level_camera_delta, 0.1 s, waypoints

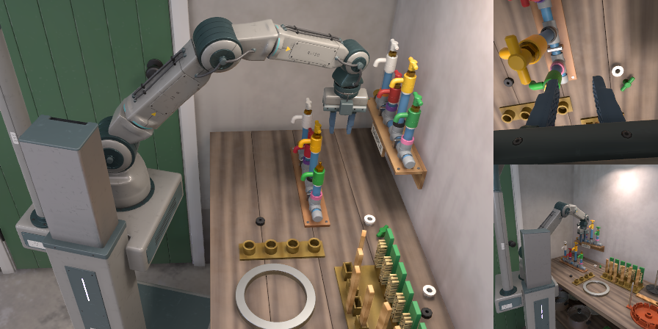R 265 860 1177, 0 100 2, 100 0 -4, 36. Base. Camera 1898, 1 64 76, 100 -1 0

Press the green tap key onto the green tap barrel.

R533548470507526498500 B500500500
